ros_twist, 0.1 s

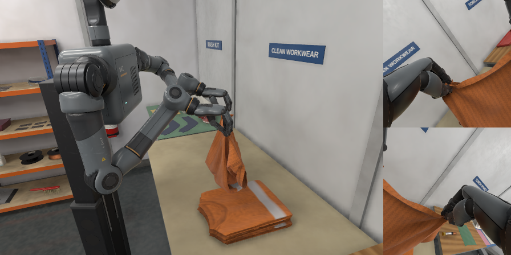R 468 -40 451, 42 -4 -91, 90 -8 42, 0, tips 12 43 121, 23 44 123, 6 54 128, -13 48 121. L 482 172 451, 41 -4 -91, -91 7 -41, 0, tips 16 -39 124, 24 -53 124, 6 -52 126, -13 -48 121. Base. Camera 421 -828 791, -9 92 -38, 100 7 -6

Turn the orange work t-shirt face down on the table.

right_twist: {linear: {x: 0.000, y: 0.000, z: 0.000}, angular: {x: 0.00, y: 0.00, z: 0.00}}
right_gripper: {position: 0.000}
right_thumb: {thumb_x: 0.000, thumb_y: 0.000, thumb_z: 0.000}
right_index: {index_x: 0.000, index_y: 0.000, index_z: 0.000}
right_middle: {middle_x: 0.000, middle_y: 0.000, middle_z: 0.000}
right_ring: {ring_x: 0.000, ring_y: 0.000, ring_z: 0.000}
left_twist: {linear: {x: 0.000, y: 0.000, z: 0.000}, angular: {x: 0.00, y: 0.00, z: 0.00}}
left_gripper: {position: 0.000}
left_thumb: {thumb_x: 0.000, thumb_y: 0.000, thumb_z: 0.000}
left_index: {index_x: 0.000, index_y: 0.000, index_z: 0.000}
left_middle: {middle_x: 0.000, middle_y: 0.000, middle_z: 0.000}
left_ring: {ring_x: 0.000, ring_y: 0.000, ring_z: 0.000}
cmd_vel: {linear: {x: 0.000, y: 0.000}, angular: {z: 0.10}}
